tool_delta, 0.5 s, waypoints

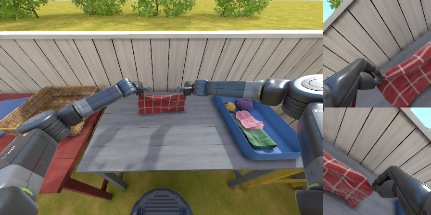R 159 446 559, -2 96 28, -5 -28 96, 0, tips 14 46 123, 22 52 126, 4 47 124, -13 47 121, -28 49 109. L -137 447 561, 1 96 27, -6 27 -96, 0, tips 17 -42 125, 23 -56 127, 2 -48 125, -13 -47 121, -28 -49 110. Base. Head 0 43. Camera 1383, 0 71 70, 100 0 0

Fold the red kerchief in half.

R502453510501499500500t506531483i497478490m501493496r500500500l500500500 L502547509500500500500t503463481i496523489m503509495r500500500l500500500 B500500500 E501500
